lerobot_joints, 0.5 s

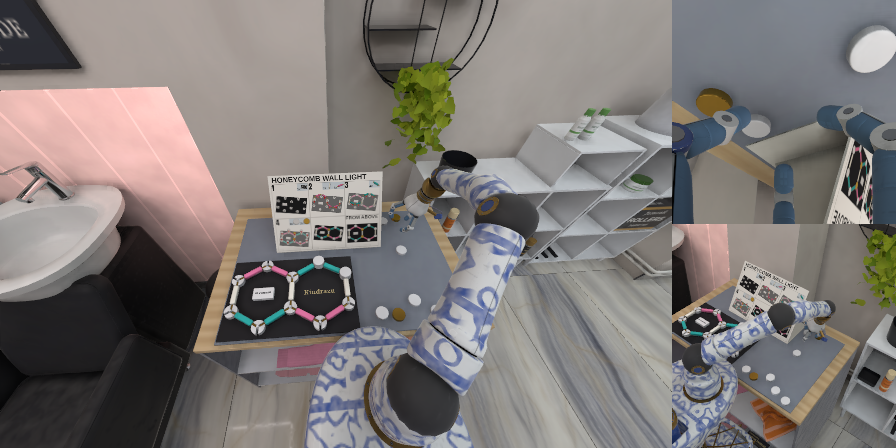R joints 44 56 36 71 -11 57 -137, 627 -161 90, 16 30 -94, -52 83 18, 62, tips 0 -39 147, 34 19 147, -34 19 146. Torso joints 504. Base. Head -4 47. Camera 20 145 748, 68 -5 -73, -7 -100 0
{"j1.pos": 44.0, "j2.pos": 56.2, "j3.pos": 35.9, "j4.pos": 71.3, "j5.pos": -11.0, "j6.pos": 56.7, "j7.pos": -137.1, "grip.pos": 43, "thumb_x.pos": 0.0, "thumb_y.pos": -39.0, "thumb_z.pos": 146.6, "index_x.pos": 33.6, "index_y.pos": 19.3, "index_z.pos": 146.8, "middle_x.pos": -33.7, "middle_y.pos": 19.2, "middle_z.pos": 146.3, "t1.pos": 504.3, "forward.pos": 0.0, "left.pos": 0.0, "turn_left.pos": 0.0, "pan.pos": -4.1, "tilt.pos": 47.2}

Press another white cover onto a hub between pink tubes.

{"j1.pos": 31.4, "j2.pos": 67.5, "j3.pos": 33.6, "j4.pos": 52.4, "j5.pos": -12.9, "j6.pos": 60.1, "j7.pos": -132.7, "grip.pos": 44, "thumb_x.pos": 0.0, "thumb_y.pos": -39.2, "thumb_z.pos": 146.7, "index_x.pos": 34.0, "index_y.pos": 19.9, "index_z.pos": 147.1, "middle_x.pos": -34.0, "middle_y.pos": 19.6, "middle_z.pos": 147.1, "t1.pos": 504.4, "forward.pos": 0.0, "left.pos": 0.1, "turn_left.pos": 0.0, "pan.pos": -4.2, "tilt.pos": 47.1}
